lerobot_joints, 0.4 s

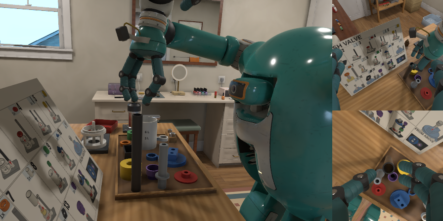R joints 110 29 -64 89 91 -92 135, 457 79 242, 17 13 -98, 62 -79 0, 32, tips 0 -26 146, 12 24 146, -12 24 146. L joints 56 95 4 126 -78 69 -66, 425 231 425, 70 -45 -56, -57 -82 -4, 126, tips 0 75 145, 12 -74 147, -12 -74 147. Torso joints 468. Base. Camera 495 589 333, -19 -95 -23, -98 18 5
{"right_j1.pos": 109.8, "right_j2.pos": 29.4, "right_j3.pos": -64.2, "right_j4.pos": 88.7, "right_j5.pos": 91.1, "right_j6.pos": -92.0, "right_j7.pos": 135.4, "right_grip.pos": 26, "right_thumb_x.pos": 0.0, "right_thumb_y.pos": -25.5, "right_thumb_z.pos": 145.7, "right_index_x.pos": 11.5, "right_index_y.pos": 24.1, "right_index_z.pos": 146.5, "right_middle_x.pos": -11.5, "right_middle_y.pos": 24.1, "right_middle_z.pos": 146.5, "left_j1.pos": 55.6, "left_j2.pos": 95.0, "left_j3.pos": 4.4, "left_j4.pos": 126.2, "left_j5.pos": -78.0, "left_j6.pos": 69.1, "left_j7.pos": -66.3, "left_grip.pos": 100, "left_thumb_x.pos": 0.0, "left_thumb_y.pos": 75.1, "left_thumb_z.pos": 145.4, "left_index_x.pos": 11.5, "left_index_y.pos": -74.1, "left_index_z.pos": 146.5, "left_middle_x.pos": -11.5, "left_middle_y.pos": -74.1, "left_middle_z.pos": 146.5, "t1.pos": 468.5, "forward.pos": 0.0, "left.pos": 0.0, "turn_left.pos": 0.0}

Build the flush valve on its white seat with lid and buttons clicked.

{"right_j1.pos": 110.8, "right_j2.pos": 23.5, "right_j3.pos": -65.9, "right_j4.pos": 76.7, "right_j5.pos": 95.9, "right_j6.pos": -98.1, "right_j7.pos": 129.6, "right_grip.pos": 26, "right_thumb_x.pos": 0.0, "right_thumb_y.pos": -25.5, "right_thumb_z.pos": 145.8, "right_index_x.pos": 11.5, "right_index_y.pos": 24.6, "right_index_z.pos": 146.7, "right_middle_x.pos": -11.5, "right_middle_y.pos": 24.6, "right_middle_z.pos": 146.7, "left_j1.pos": 55.6, "left_j2.pos": 95.0, "left_j3.pos": 4.5, "left_j4.pos": 126.2, "left_j5.pos": -78.0, "left_j6.pos": 69.1, "left_j7.pos": -66.3, "left_grip.pos": 100, "left_thumb_x.pos": 0.0, "left_thumb_y.pos": 75.2, "left_thumb_z.pos": 145.4, "left_index_x.pos": 11.5, "left_index_y.pos": -74.1, "left_index_z.pos": 146.5, "left_middle_x.pos": -11.5, "left_middle_y.pos": -74.1, "left_middle_z.pos": 146.5, "t1.pos": 468.5, "forward.pos": 0.0, "left.pos": 0.0, "turn_left.pos": 0.0}
